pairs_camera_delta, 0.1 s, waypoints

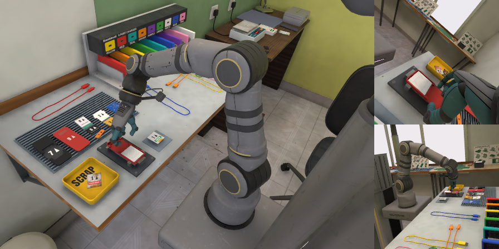R -180 47 731, -1 78 62, -56 51 -65, 23, tips 13 14 91, 14 65 92, 5 36 61. Base. Camera 586, 11 -73 -67

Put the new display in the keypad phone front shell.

position x=+60 y=-18 z=+29 rotation rx=-0.5 ry=+0.1 rz=-0.1 grip=+4 thumb thumb_x=+0 thumb_y=-2 thumb_z=+0 index index_x=+0 index_y=+2 index_z=+0 middle middle_x=+0 middle_y=+1 middle_z=+1 | base forward=+0 left=+0 turn_left=+0.0
